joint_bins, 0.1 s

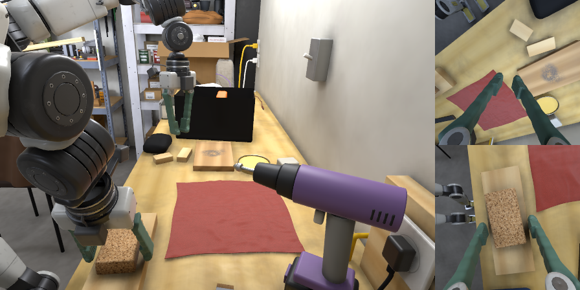R joints 131 42 -116 116 -49 9 72, 500 -165 943, -1 39 -92, 100 4 0, 85. L joints 145 30 -118 103 -66 21 122, 569 216 1033, 0 -9 -100, 64 76 -7, 20. Torso joints 446. Camera 662 -543 1309, 2 92 -39, 100 -2 2

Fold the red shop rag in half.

132 127 130 128 125 132 131 185 128 125 126 127 133 128 117 41 128
